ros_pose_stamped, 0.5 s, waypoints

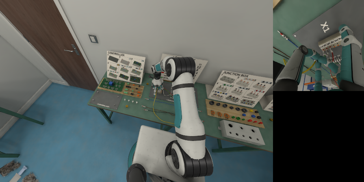R 621 137 934, -9 -24 -97, 11 -97 23, 1, tips 0 -7 133, 89 -29 145, 4 4 131, -7 9 134, -89 -29 146. Base. Camera 11 206 1760, 53 14 -83, 25 -97 0
pose: {position: {x: 0.6207, y: 0.1375, z: 0.9342}, orientation: {x: 0.991, y: 0.048, z: -0.052, w: 0.117}}
gripper: {position: 0.0007}
thumb: {thumb_x: 0.0000, thumb_y: -0.0071, thumb_z: 0.1326}
index: {index_x: 0.0888, index_y: -0.0289, index_z: 0.1454}
middle: {middle_x: 0.0044, middle_y: 0.0045, middle_z: 0.1306}
ring: {ring_x: -0.0073, ring_y: 0.0090, ring_z: 0.1338}
little: {little_x: -0.0891, little_y: -0.0293, little_z: 0.1455}
base: {forward: 0.0000, left: 0.0000, turn_left: 0.000}

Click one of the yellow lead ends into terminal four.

pose: {position: {x: 0.6682, y: 0.1288, z: 0.9303}, orientation: {x: 0.961, y: 0.226, z: -0.157, w: -0.027}}
gripper: {position: 0.0000}
thumb: {thumb_x: 0.0000, thumb_y: 0.0019, thumb_z: 0.1246}
index: {index_x: 0.0892, index_y: -0.0290, index_z: 0.1449}
middle: {middle_x: 0.0008, middle_y: 0.0010, middle_z: 0.1270}
ring: {ring_x: -0.0003, ring_y: 0.0005, ring_z: 0.1258}
little: {little_x: -0.0892, little_y: -0.0293, little_z: 0.1452}
base: {forward: -0.0001, left: -0.0002, turn_left: 0.000}
